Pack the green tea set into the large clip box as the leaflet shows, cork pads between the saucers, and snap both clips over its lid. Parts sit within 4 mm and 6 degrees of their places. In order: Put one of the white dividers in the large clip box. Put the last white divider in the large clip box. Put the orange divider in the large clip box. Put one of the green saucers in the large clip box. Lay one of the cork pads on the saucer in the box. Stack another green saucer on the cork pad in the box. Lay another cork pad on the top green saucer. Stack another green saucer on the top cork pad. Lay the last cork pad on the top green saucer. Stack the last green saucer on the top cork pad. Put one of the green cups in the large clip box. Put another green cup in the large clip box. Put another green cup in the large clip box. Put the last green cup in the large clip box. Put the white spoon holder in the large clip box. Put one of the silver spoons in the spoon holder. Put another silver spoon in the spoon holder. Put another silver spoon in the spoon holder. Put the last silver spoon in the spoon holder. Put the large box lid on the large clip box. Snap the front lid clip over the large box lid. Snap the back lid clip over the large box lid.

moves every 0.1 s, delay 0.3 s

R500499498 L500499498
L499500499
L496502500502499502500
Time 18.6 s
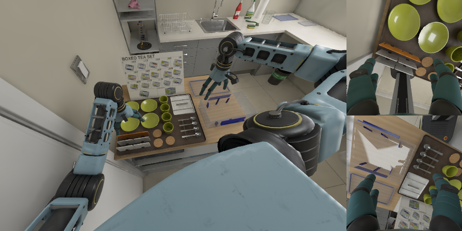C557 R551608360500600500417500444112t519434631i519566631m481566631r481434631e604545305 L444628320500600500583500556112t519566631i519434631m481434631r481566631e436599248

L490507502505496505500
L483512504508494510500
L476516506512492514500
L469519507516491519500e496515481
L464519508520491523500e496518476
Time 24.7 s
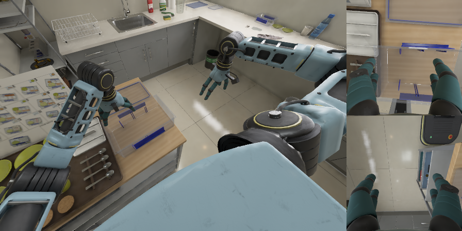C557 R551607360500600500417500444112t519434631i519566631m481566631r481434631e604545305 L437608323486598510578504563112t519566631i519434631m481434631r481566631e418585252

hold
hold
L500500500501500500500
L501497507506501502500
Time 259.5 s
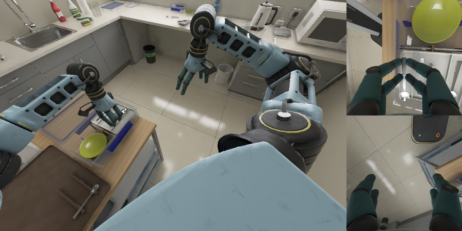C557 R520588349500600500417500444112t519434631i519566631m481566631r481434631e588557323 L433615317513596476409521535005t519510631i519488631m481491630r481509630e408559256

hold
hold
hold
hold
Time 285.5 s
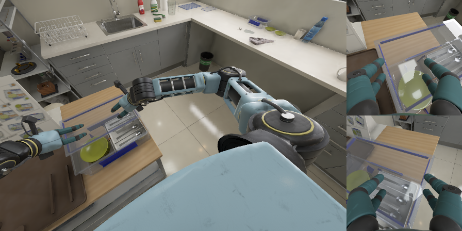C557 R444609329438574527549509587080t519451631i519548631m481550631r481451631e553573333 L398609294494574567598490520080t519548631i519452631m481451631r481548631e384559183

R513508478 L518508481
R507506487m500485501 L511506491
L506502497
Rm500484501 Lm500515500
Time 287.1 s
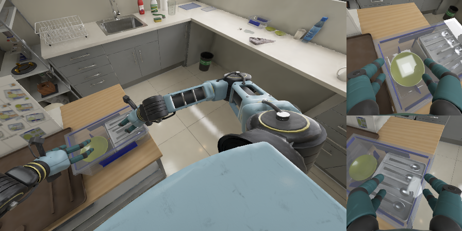C557 R452614318438574526548509587080t519451631i519548631m481549631r481451631e557576332 L405615283494574567597490521080t519548631i519452631m481451631r481548631e387557175

R501502496 L505503499
Rr500501501
R499501497 Lm500519500
hold
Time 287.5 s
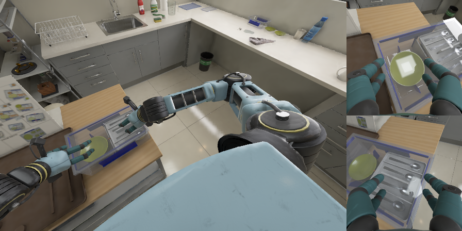C556 R453615318438574526548509587080t519451631i519548631m481548631r481451631e558577332 L406615283494574567597490520080t519548631i519452631m481451631r481548631e387557175

hold
Rt500494500i500506500m500489502r500494500 Lt500506500i500494500m500513502r500507500
Rm500490502r500493500 Lm500512502r500508500
Rt500496500m500491502r500492500 Lm500511502r500509500
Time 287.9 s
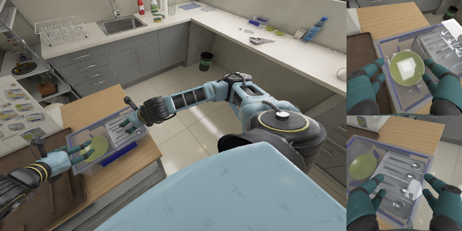C556 R453615317438574526548510587080t519451631i519548631m481548631r481452631e558577332 L406615283494574567597490521080t519548631i519452631m481451631r481548631e387557175

Lr500506500
R502500500m500491502r500498500 L501500500m500511502r500502500
R505499503m500491501r500501500 L497499497m500510502r500498500
R508496505m500492501r500502500 L494495495m500509502
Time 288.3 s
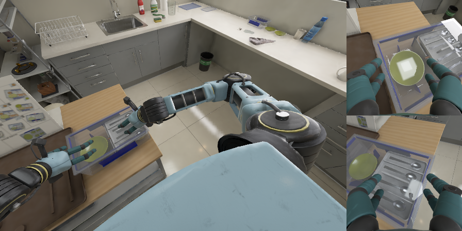C556 R452615317438574526548509587091t519446631i519553631m481551632r481444631e557577332 L406615283494574567597490520091t519553631i519447631m481449632r481557631e387558175

R511490506m500495501 L492490493m500507501
R509488508498500501500m500499500 L494488491500500498500m500503500
R504490511495500501500m500506499 L497492489499500496500m500495499r500499500
R496494517490500501500m500509498 L501498486498500492500m500490498
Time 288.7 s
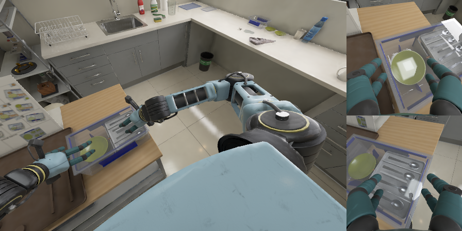C557 R455614318438574526548510587091t519446631i519554631m481544633r481445631e560576331 L404614281494574567597489520091t519554631i519446631m481456633r481555631e388556173

R490495526484501500500 L504503482498500487500
R485495535478501500500m500505499 L506505477497500483500m500494499
R481493543474502500500 L507506472496500479500
R479492548471502501500 L508507468495500477500
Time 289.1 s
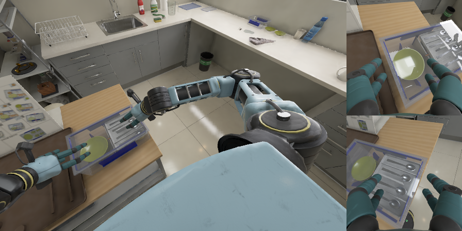C556 R454612324438576518548519586091t519446631i519554631m481551632r481446631e562573332 L404613277500575566596482520091t519554631i519446631m481449632r481554631e390553168

R478491550469503500500m500501500 L508507467495499476500
R479491548470502500500 L508507468495499476500e513492484
R481492543473502500500 L508506471495500478500e511497487
R484494535478502500500 L507505476495500482500
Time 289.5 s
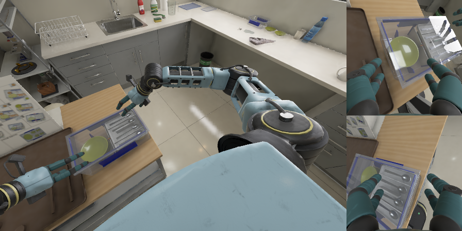C557 R447610339439579494550544574091t519446631i519554631m481553631r481446631e556571334 L407615267519576562589459522091t519554631i519446631m481447632r481554631e395548160

R489495526483502500500 L506503481496501486500
R493497516489501499500 L505502487497501490500
hold
hold
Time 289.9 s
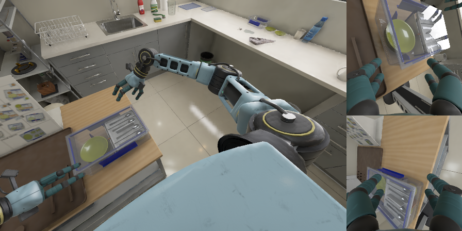C557 R440608351440575473552563558091t519446631i519554631m481554631r481446631e543571334 L410617258535573559577442525091t519554631i519446631m481447632r481554631e399546156

hold
hold
hold
hold
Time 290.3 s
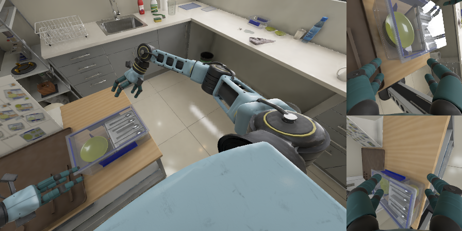C557 R439607353440574469553565555091t519446631i519554631m481554631r481446631e540571334 L410617257539572558575439525091t519554631i519446631m481447632r481554631e399546156

R501500500
R501501501 L500500500
hold
hold
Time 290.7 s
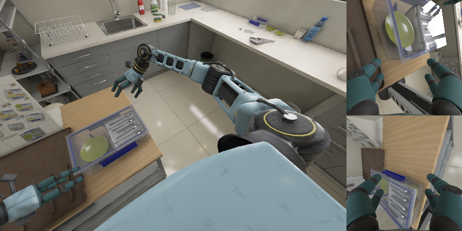C557 R439607353440574470553565555091t519446631i519554631m481554631r481446631e540571334 L410617257539572558575439526091t519554631i519446631m481447632r481554631e399546156

hold
hold
R503499500 L502500500
R505499502500501501500 L503500503 B500501503
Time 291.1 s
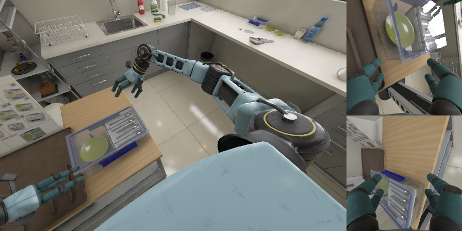C557 R439608354440574470553565555091t519446631i519554631m481554631r481446631e540571334 L410618257539572557575439525091t519554631i519446631m481447632r481554631e399547156

R508499504 L504500506500501500500 B499502506
R511499506500502500500 L505499509500502500500 B498502509
R516499508500503500500 L506499512500503500500 B498503511
R520499511500504500500 L508499515500503500500 B498504514
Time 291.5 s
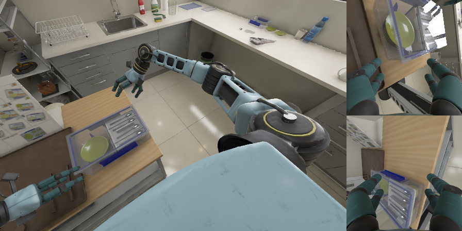C557 R440608354440574470553565554091t519446631i519554631m481554631r481446631e541571334 L410618258540572557575439525091t519554631i519446631m481447632r481554631e398547156

R523500514500504500500 L509500518500504500500 B497505516
R526500515500504500500 L511500521500504500500 B497505518
R529499515500505500500 L512499523501505500500 B497506520
R532499516500505500500 L514499525501505500500 B497506521
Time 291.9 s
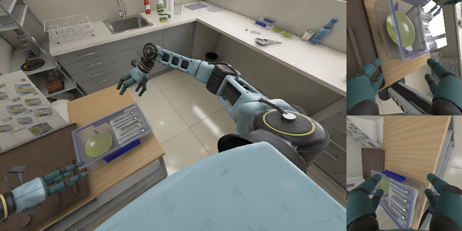C557 R446608358438574473555565552091t519446631i519554631m481554631r481446631e546571334 L412618263542572555576438523091t519554631i519446631m481447632r481554631e395550161

R533499517500505500500 L514499525501505500500 B496506522
R534499517500505500500 L516499526500506501500 B496506522
R535500517500506500500 L516499526500506501500 B496506523
R535500516500506500500 L517499526500506500500 B496506522
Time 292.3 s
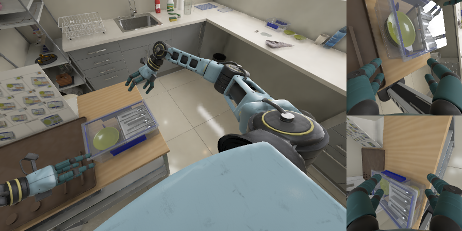C557 R456607364437574476558565549091t519446631i519554631m481554631r481446631e554571334 L417618271545572553577438518091t519554631i519446631m481447632r481554631e390554169

R535500516500506500500 L516499525500505500500 B496506522
R534499514500505500500 L516499523501505500500 B497506521
R532499512500505500500 L515499521501504500500 B497506519
R529499511499504500500 L515499520501504500500 B497505517
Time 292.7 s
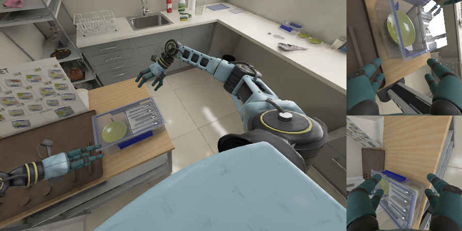C557 R467608370435574481561565545091t519446631i519554631m481554631r481446631e563570332 L422618280549572549578438512091t519554631i519446631m481447632r481554631e385559179

R526500509500504500500 L513499517500504500500 B497504515
R523500507500503500500 L512499514500504501500 B498504513
R519500506500503500500 L510500512 B499503511
R514499504 L508500509500502500500 B499502508
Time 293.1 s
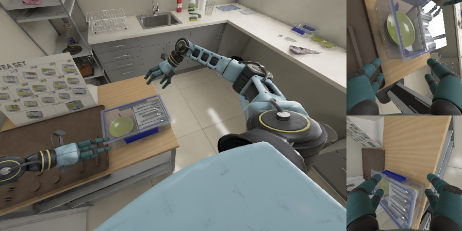C557 R477607375434574484563565541091t519446631i519554631m481554631r481446631e570569331 L427618287552572547578438508091t519554631i519446631m481447632r481554631e384562188

R509499503 L505500506 B499501505
R506499501500501500500
hold
hold
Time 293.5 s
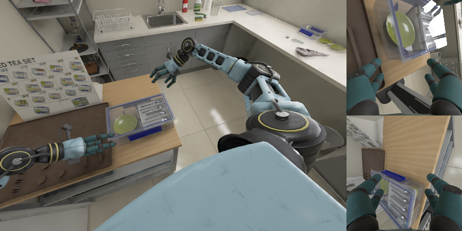C557 R482608377434574486565565539091t519446631i519554631m481554631r481446631e573568330 L429618291553572545579438506091t519554631i519446631m481447632r481554631e383564192

hold
hold
R496508498496500501500t500511500i500489500m500489500r500511500 L508504497498500497500t500489500i500511500m500510499r500489500
R490517498492500501500t500508500i500487501m500487501r500512501 L516510495496500493500t500491501i500513501m500512501r500486501
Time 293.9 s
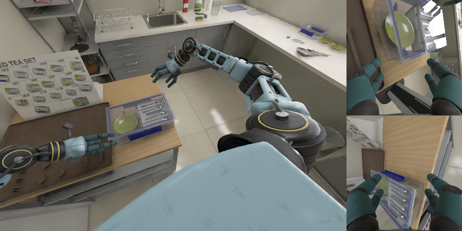C557 R483608377434574486565566539091t519446631i519554631m481554631r481446631e573568329 L429618291553572545579439506091t519554631i519446631m481447632r481554631e383564193

R483530498486500501500t500502500i500496500m500497500r500503500 L527518492493500488500t500497500i500504500m500502500r500496500
R477539498482501502500t500503500i500497500m500497500r500503500 L534523491491500485500t500499500i500501500m500501500r500499500
R473543496480501502500t500507500i500491500m500492500r500508500 L538523495491499485500t500486499i500520498m500520498r500480498
R472542493482501501500t500520498i500470496m500471496r500529496 L538520501492499488500t500497500i500502500m500503500r500498500
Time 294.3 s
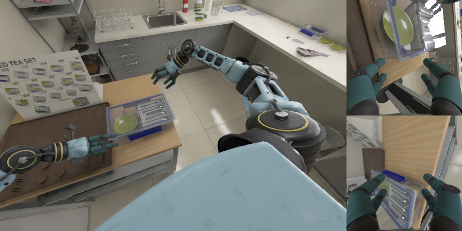C557 R480612377433572480564569533075t519453631i519544632m481545632r481454632e568571331 L434621290558570542574434508074t519546632i519456632m481455632r481544632e383566194

R472531486487500501500t500503500i500495500m500495500r500505500 L535514509t500492499i500511499m500512499r500489499
R472520481t500495500i500509500m500508500r500493500 L531509515498500497500t500505500i500492500m500493500r500508500
R473510479 L527504516
R475504480i500509500 L524501513i500493500r500507500
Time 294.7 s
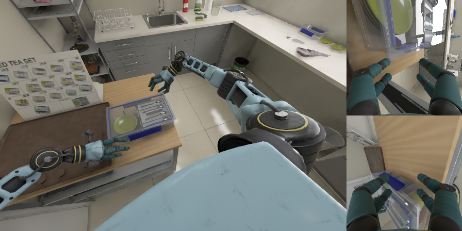C557 R471626374432565465563576517045t519466631i519528631m481529631r481470631e553577331 L447628290567564537564425516060t519539631i519463631m481463632r481537631e385572200

R477501483500501500500 L522500511
R479499486t500499500 L520499510
R483496489 L515495506
R487493493 L509492501
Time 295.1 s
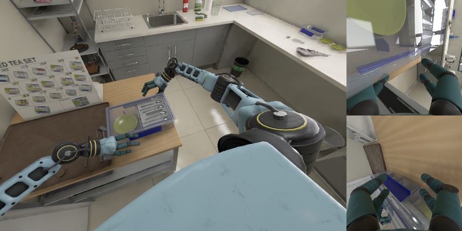C557 R462629368432564464563576516068t519458631i519542631m481543632r481458632e550580330 L455629295568564536563424516069t519543631i519458631m481458631r481542631e386575208

R492492499 L506490495
R494491504 L505491491
R496491508 L505491489
R496490509 L504491489e497493495
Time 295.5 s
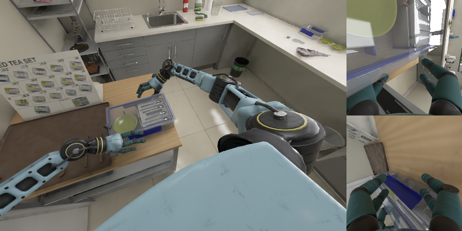C557 R457627365432564465563576515069t519457631i519542631m481543631r481457632e548580330 L459627297568564536563424516071t519543631i519456631m481458631r481543631e386575211

R497489509m500496500 L504489489i500503500e497492495
R497488507 L504488490i500504500e497492496
R498486505m500495500 L503487492
R498485504500500499500m500494500 L503487494i500504500
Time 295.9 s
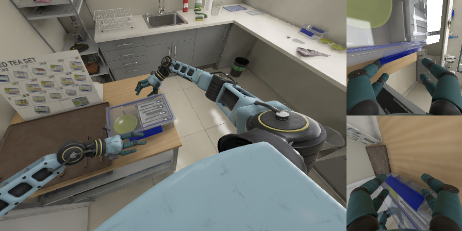C557 R456625369431563464563576515069t519457631i519542631m481546631r481457632e544578331 L461624293568564536563424516072t519543631i519455631m481458631r481543631e385573208

R499485502m500494499 L502486496i500504500
R500484500m500494499 L501485497i500504500
R501485497m500495500 L500486500
R502486496m500498500 L499486502
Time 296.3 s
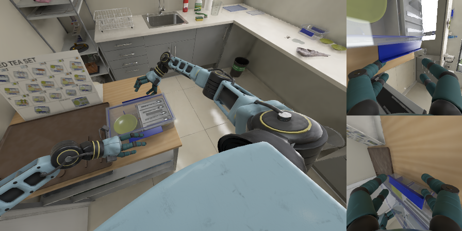C557 R455620371432564464563576516069t519457631i519542631m481544631r481457632e541575332 L461620291568564537563424516070t519543631i519457631m481458631r481543631e384571207

R502486494m500501501 L499487505i500499500
R502487494m500503501 L499488505
R499488495 L503490503i500498500
R494490496m500501500 L510491501
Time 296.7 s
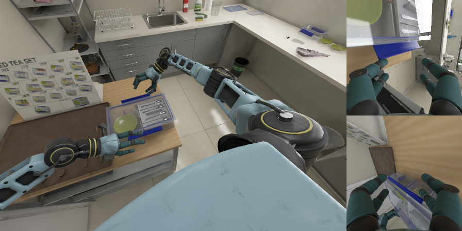C557 R455616370432564465563576515069t519457631i519542631m481541631r481457632e543574333 L461616292568564536563424516068t519543631i519459631m481458631r481543631e384569208

R482493494 L521494503
R471496489 L531497509
R462498485 L539498513
R460499483 L540499515
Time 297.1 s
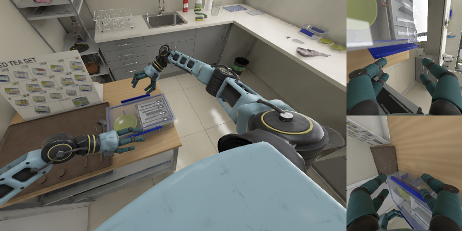C557 R453612369432564464563576515069t519457631i519542631m481543631r481457632e543573333 L464613293568564536563424516069t519543631i519458631m481458631r481543631e384569210

R465499482 L535499515
R474499481 L526499515e511502529
R486499483 L514499513
R496499486 L504499512
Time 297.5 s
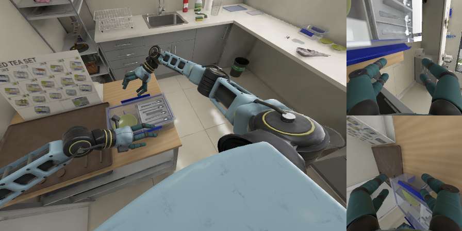C557 R440612364432564464563576515069t519457631i519542631m481543631r481457632e534573332 L476612299568564536563424516069t519543631i519457631m481458631r481543631e388571222

R502499488 L499499510
R504499488 L497500509
Rm500501500 L498500506
R502499494
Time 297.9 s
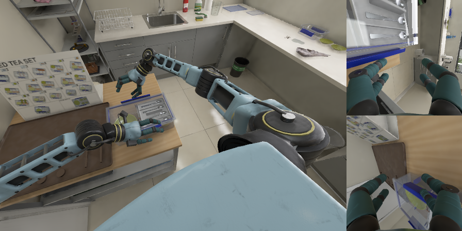C557 R437612359432564465563576515069t519457631i519542631m481542631r481457632e535574332 L479612303568564536563424516069t519543631i519457631m481458631r481543631e390571228

hold
hold
Li500498501
Rm500502500
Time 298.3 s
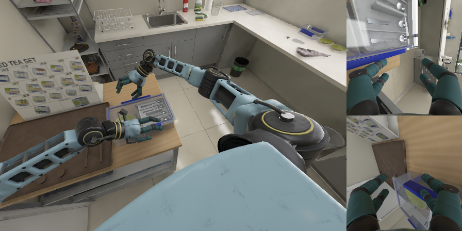C557 R437612358432564465563576516069t519457631i519542631m481542631r481457632e537574332 L479612304568564536563424517068t519543631i519458631m481458631r481543631e390571228

R500499500 L501499497
R498497506 L503497491i500497500
R500491514 L502492484
R505481520 L496483478i500499500
